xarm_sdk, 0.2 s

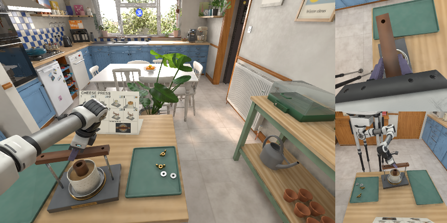R 614 432 237, -17 53 -83, 95 31 0, 37. Base. Camera 259 12 690, 84 11 -53, 13 -99 0
arm.set_servo_cartesian([613.7, 432.3, 237.5, 179.8, -33.9, 108.1])
arm.set_gripper_position(289)
base.move(0.0, 0.0, 0.0)

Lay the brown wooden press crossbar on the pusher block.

arm.set_servo_cartesian([613.7, 432.3, 232.5, 179.8, -33.9, 108.0])
arm.set_gripper_position(215)
